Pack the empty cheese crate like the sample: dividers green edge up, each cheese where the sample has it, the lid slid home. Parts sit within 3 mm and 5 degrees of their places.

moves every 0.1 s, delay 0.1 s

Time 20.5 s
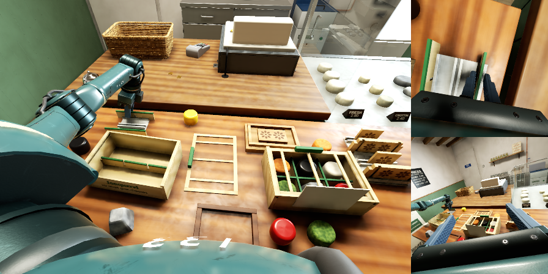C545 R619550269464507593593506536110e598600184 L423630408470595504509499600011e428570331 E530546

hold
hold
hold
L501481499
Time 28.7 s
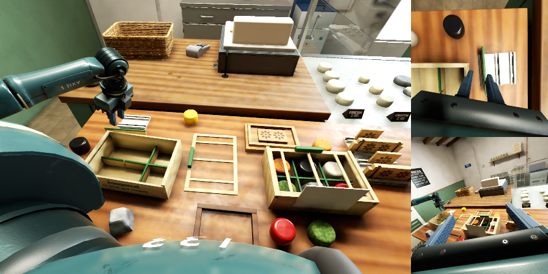C545 R619550269464507593593506536110e598600184 L424612379471595509527500596028e396557313 E530546

L486503512501481500500
L493501506501490501500
hold
L500500500500500500500
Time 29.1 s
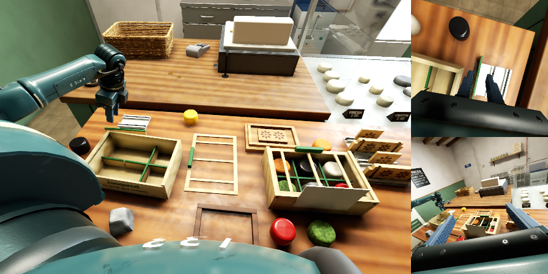C545 R619550269464507593593506536110e598600184 L420613382469595504509499600028e399560315 E530546

hold
hold
L500514501500500500497
L500528501
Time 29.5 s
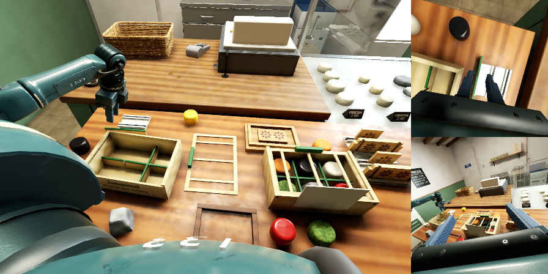C545 R619550269464507593593506536110e598600184 L420614382470595504509499600028e399561315 E530546

L500533500
L500528501501500500493
L500524500
L500521500
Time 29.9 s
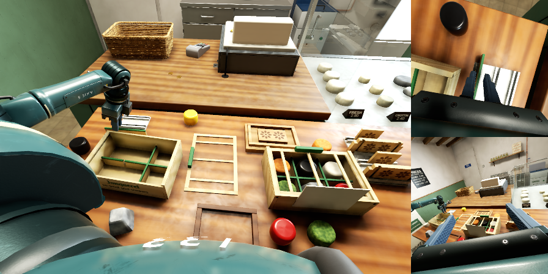C545 R619550269464507593593506536110e598600184 L421627383470595504509499600018e401565315 E530546

L500513500
L500506500
L500501500
hold
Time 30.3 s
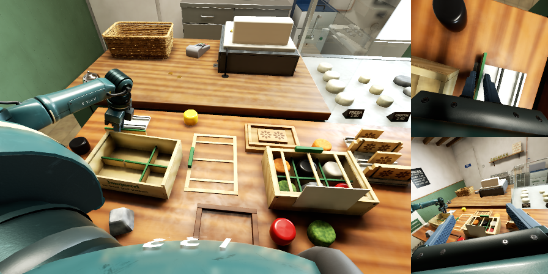C545 R619550269464507593593506536110e598600184 L420631383470595504509499600018e401567315 E530546

L500500500500500500482
hold
hold
hold
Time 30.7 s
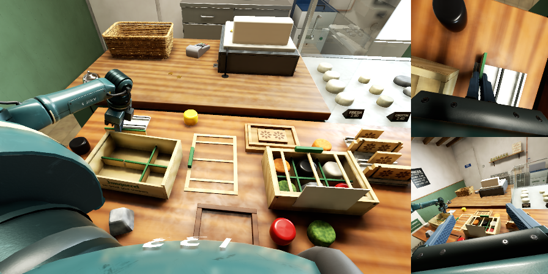C545 R619550269464507593593506536110e598600184 L420631383470595504509499600004e401567315 E530546

hold
hold
L501480500
L502461498500502500500
L504452493500512500500
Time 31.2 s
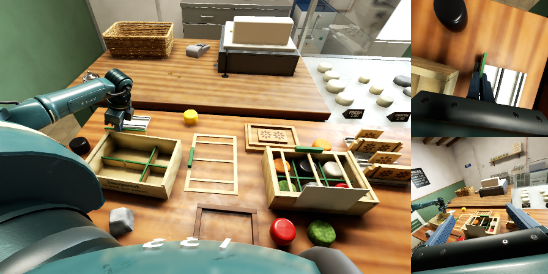C545 R619550269464507593593506536110e598600184 L421625382470595504509498600004e400563315 E530546

L507457486499524500500
L510466482499532500500
L512478479499535500500
L513488477500537500500
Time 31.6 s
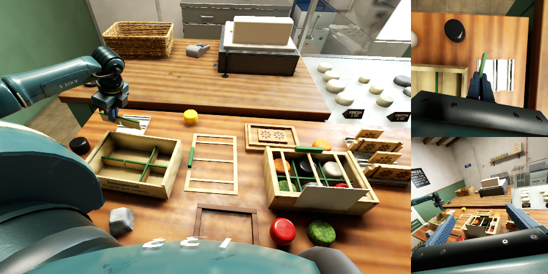C545 R619550269464507593593506536110e598600184 L424609376472595514543499590004e391549309 E530546

L514494476500536499500
L513498477499536499500
L513500480499536500500
L512503480500536500500
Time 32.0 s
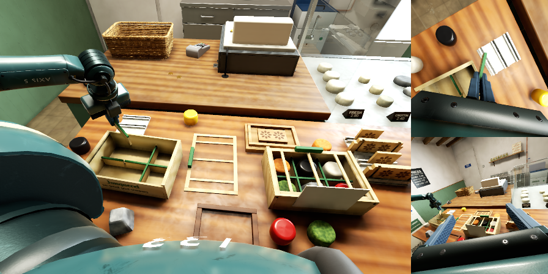C545 R619550269464507593593506536110e598600184 L430607367483595526583499556004e387530302 E530546

L513503479500536499500
L513503478500536499500
L513503479500534500500
L511503482500528500500
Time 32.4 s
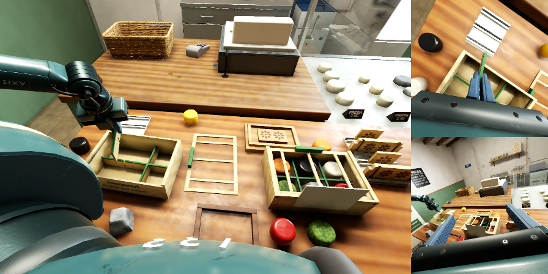C545 R619550269464507593593506536110e598600184 L435608358498595531600499508004e387518297 E530546

L508502487500521500500
L504501493500511500500
hold
hold
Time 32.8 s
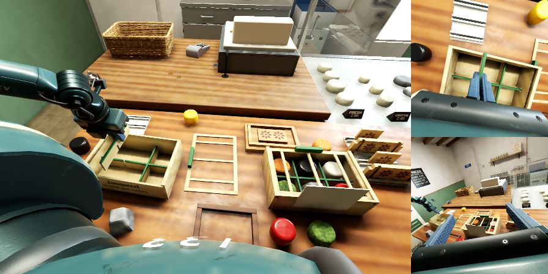C545 R619550269464507593593506536110e598600184 L438609353506595531599500483004e388515295 E530546

hold
hold
L500504499
L500509498
L499511498499500500500
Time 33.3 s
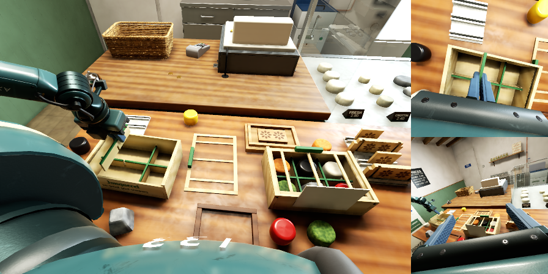C545 R619550269464507593593506536110e598600184 L438611353506595531599500483004e388516296 E530546

L499511500
L500507502
L501505503
L501506503
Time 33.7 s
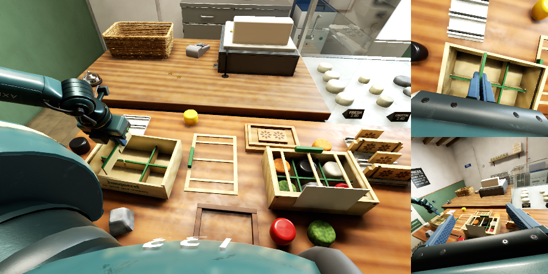C545 R619550269464507593593506536110e598600184 L438614353506595530599499483004e387519297 E530546

L500510501
L500515501
L500517500
L500511500
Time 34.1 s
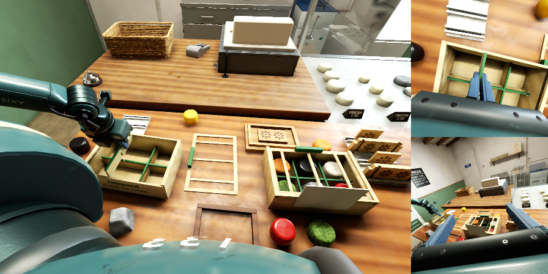C545 R619550269464507593593506536110e598600184 L438619354506595530599499483004e387523299 E530546

hold
hold
hold
L500501500
L500504500
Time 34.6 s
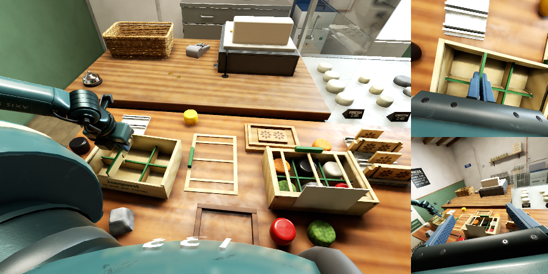C545 R619550269464507593593506536110e598600184 L438621354506595530599499483004e387524300 E530546

L500506500500501500500
L500506500
L500505500
L500505500
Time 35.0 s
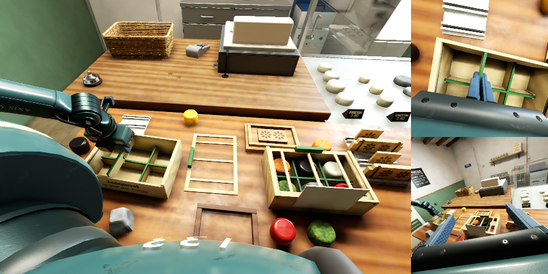C545 R619550269464507593593506536110e598600184 L438623354506595530598499482004e387526300 E530546

L500506500
L500506500
L500505500
L500505500
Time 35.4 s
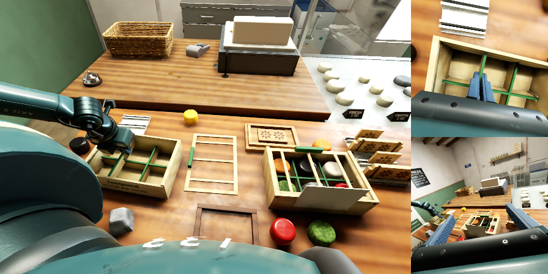C545 R619550269464507593593506536110e598600184 L438625354506595530598499482004e387527301 E530546

L500506500
L500506500
L500505500
L500505500
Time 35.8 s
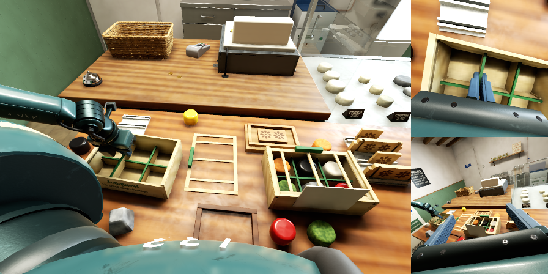C545 R619550269464507593593506536110e598600184 L438627354506595530598499482004e387529302 E530546

L500506500
L500506500
L500506500
L500505500
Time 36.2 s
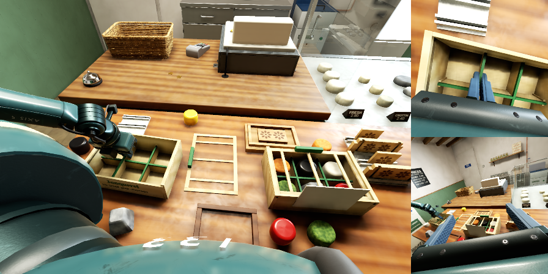C545 R619550269464507593593506536110e598600184 L438630354506595530598499482004e387531302 E530546

L500504500
hold
hold
hold
L500500500500500500512
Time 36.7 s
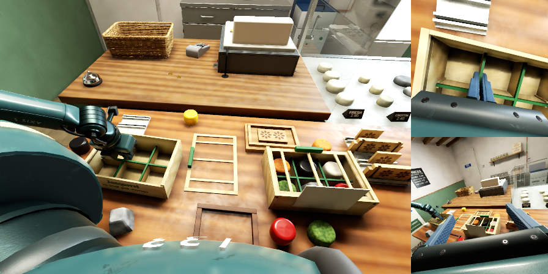C545 R619550269464507593593506536110e598600184 L438631354506595530598499482004e387532303 E530546

hold
hold
hold
L500490500
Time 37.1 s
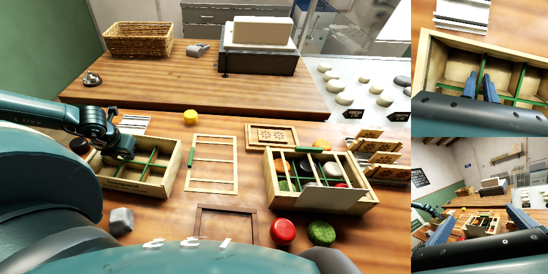C545 R619550269464507593593506536110e598600184 L438631354506595530598499482016e387532303 E530546

L500473500
L501457500
L504448499
L516454496500502500500
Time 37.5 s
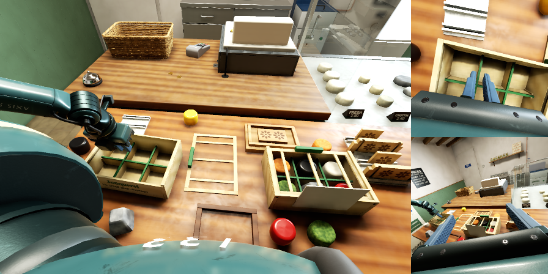C545 R619550269464507593593506536110e598600184 L439616353506595530598500482016e387521298 E530546

L535469493501505500500
L549484490501508500500
L554492489501509499500
L555494488500509499500
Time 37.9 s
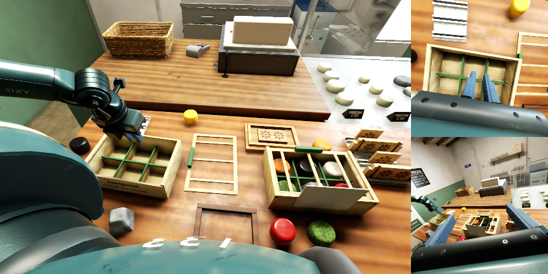C545 R619550269464507593593506536110e598600184 L456606350509595531596500473016e387529302 E530546

L555494487500508499500
L555494486501508500540e529583529
L555495485501509500540
L555494483501509500540
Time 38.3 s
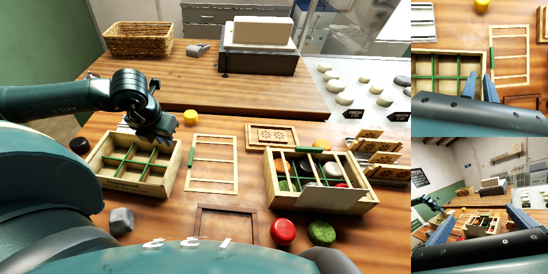C545 R619550269464507593593506536110e598600184 L479603344513594531592500461025e398561314 E530546

L554495481501509500540
L554494480501509499540
L554494479501509499533e556517525
L553494478501509499500e553499527
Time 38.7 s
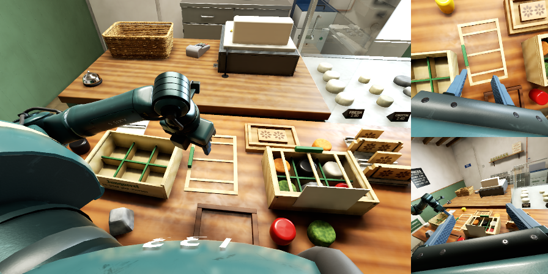C545 R619550269464507593593506536110e598600184 L501601337518594530587500450061e421577325 E530546

L552494478501508499500e551487527
L551494476500508499500e551482524
L551494474500509499500e553480520
L549494473500509499500e553485513
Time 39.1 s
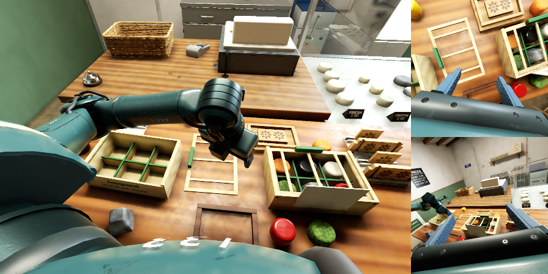C545 R619550269464507593593506536110e598600184 L523598327522593529580500440076e443570335 E530546

L549494473501509499500e554485508
L550494472501509499500e554487503
L550495472501509499500
L549496471500509499500
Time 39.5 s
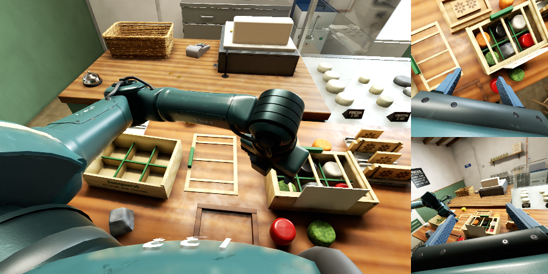C545 R619550269464507593593505536110e598600184 L543596316526593527572500430076e466565337 E530546

L547499470500509499500
L546504468500509499500
L545511467501508499500
L539523471501507498500
